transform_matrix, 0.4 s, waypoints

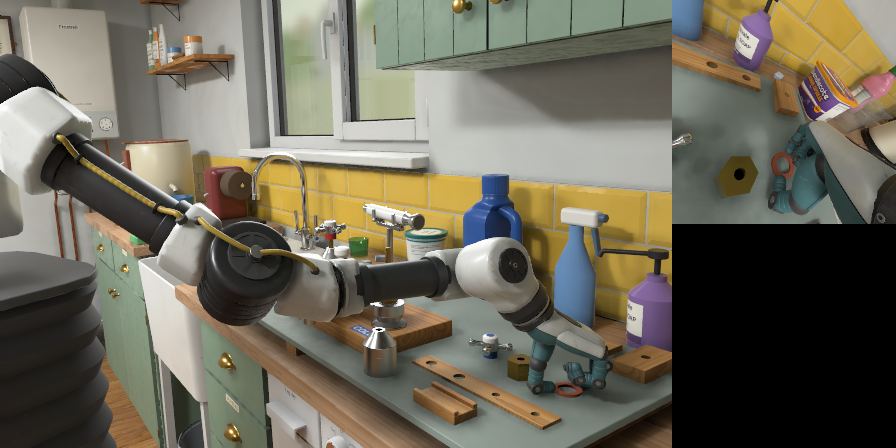R 466 -697 34, 5 -1 -100, 62 -78 4, 20, tips 17 21 106, 17 69 108, 6 43 74, -10 40 66, -22 39 60. Base. Camera -304 -884 416, 79 59 -18, 59 -81 -4
matrix: 0.779 0.624 0.055 0.466 0.625 -0.780 -0.006 -0.697 0.039 0.039 -0.998 0.034; gripper: 0.020; thumb: 0.017 0.021 0.106; index: 0.017 0.069 0.108; middle: 0.006 0.043 0.074; ring: -0.010 0.040 0.066; little: -0.022 0.039 0.060
base: 0.000 0.000 0.000

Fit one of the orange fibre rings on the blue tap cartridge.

matrix: 0.780 0.624 0.054 0.465 0.624 -0.781 -0.001 -0.697 0.041 0.034 -0.999 0.032; gripper: 0.005; thumb: 0.017 0.025 0.106; index: 0.018 0.064 0.106; middle: 0.006 0.043 0.069; ring: -0.010 0.040 0.061; little: -0.021 0.039 0.057
